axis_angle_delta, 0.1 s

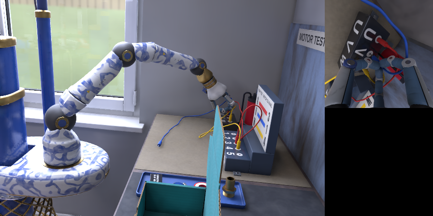R 716 302 90, 65 13 -75, 76 3 65, 2, tips 0 -6 130, 9 4 133, -9 6 132. Base. Camera 530 -1001 496, -9 95 -31, 99 11 6

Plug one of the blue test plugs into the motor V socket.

position: 0.2 0.0 0.0; rotation: -0.32 0.95 -0.03 0.6; gripper: 0.0; thumb: 0.0 0.1 -0.1; index: -1.0 -0.5 -0.6; middle: 0.8 -0.5 -0.5
base: 0.0 0.0 0.0
